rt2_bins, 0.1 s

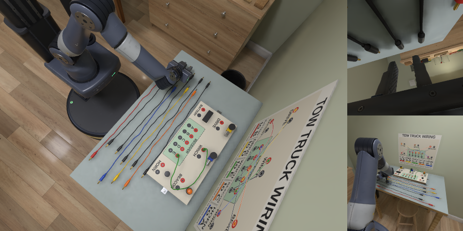R 500 313 47, 0 83 -56, -100 1 1, 28. Base. Camera 708 -176 831, -13 29 -95, 80 59 7

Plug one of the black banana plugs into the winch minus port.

0 129 129 123 127 127 128 224 128 128 128
